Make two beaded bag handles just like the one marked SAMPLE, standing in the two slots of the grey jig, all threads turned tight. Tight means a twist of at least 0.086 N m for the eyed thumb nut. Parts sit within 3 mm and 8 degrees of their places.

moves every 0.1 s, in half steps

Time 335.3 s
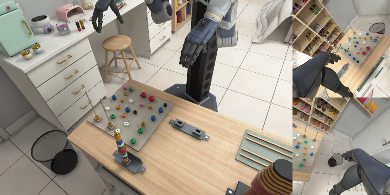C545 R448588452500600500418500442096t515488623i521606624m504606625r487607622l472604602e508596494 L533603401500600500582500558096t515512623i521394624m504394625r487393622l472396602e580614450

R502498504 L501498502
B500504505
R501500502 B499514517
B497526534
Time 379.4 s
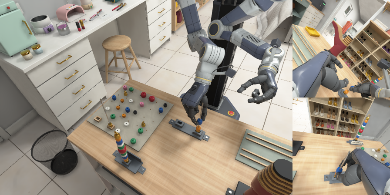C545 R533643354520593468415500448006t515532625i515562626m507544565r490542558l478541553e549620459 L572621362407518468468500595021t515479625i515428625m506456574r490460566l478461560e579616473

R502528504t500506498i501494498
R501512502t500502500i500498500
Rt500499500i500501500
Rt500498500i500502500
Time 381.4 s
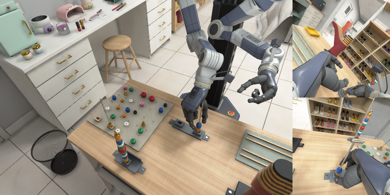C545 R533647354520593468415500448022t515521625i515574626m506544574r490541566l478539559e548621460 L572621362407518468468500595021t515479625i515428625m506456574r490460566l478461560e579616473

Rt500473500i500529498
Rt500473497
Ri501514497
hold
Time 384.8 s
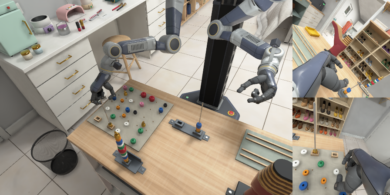C545 R436652394515596477415500447019t517523606i517571608m506544574r490540566l478539559e515622459 L572621362407518468468500595021t515479625i515428625m506456574r490460566l478461560e579616474

hold
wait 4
R502498499
hold
hold
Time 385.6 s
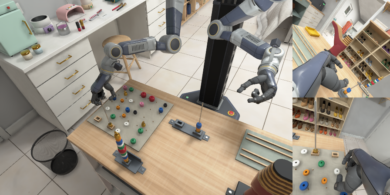C545 R436652394514596476415500447019t517523606i517571608m506544574r490540566l478539559e515622460 L572621362407518468468500595021t515479625i515428625m506456574r490460566l478461560e579616474

R503498501
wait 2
R501510497
R501524493
R501530491
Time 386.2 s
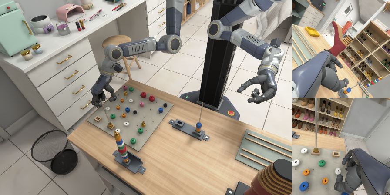C545 R436655393515596476415500447019t517523606i517571608m506544574r490540566l478539559e515622460 L572621362407518468468500595021t515479625i515428625m506456574r490460566l478461560e579616474

R501530493
R501528497
R502522499
R503510501
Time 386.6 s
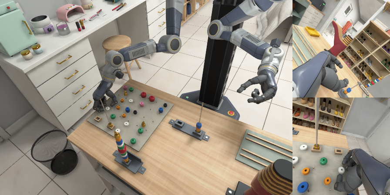C545 R436662392515596477415500447019t517523606i517571608m506544574r490540566l478539559e515622461 L572621362407518468468500595021t515479625i515428625m506456574r490460566l478461560e579616474

hold
hold
R500498500t501504500i500496500
Ri500495500
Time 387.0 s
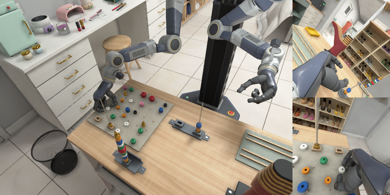C545 R436662392514596476415500447016t517525606i517569608m506544574r490540566l478539559e515623461 L572621362407518468468500595021t515479625i515428625m506456574r490460566l478461560e579616474

Ri500495500
Rt500502500i500495500
Rt500502500i501495500
Rt500502500i501495500
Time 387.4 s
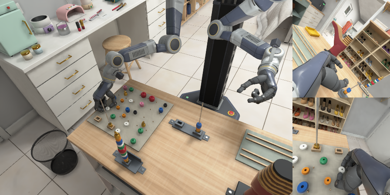C545 R436662392514596476415500447010t517528606i518563608m506544574r490540566l478539559e515623461 L572621362407518468468500595021t515479625i515428625m506456574r490460566l478461560e579616474

Rt500503500i500495500
Rt500503500i500495500
Rt500499500i500499500
Rt500502499i500497498m500500499r500500499l501500499
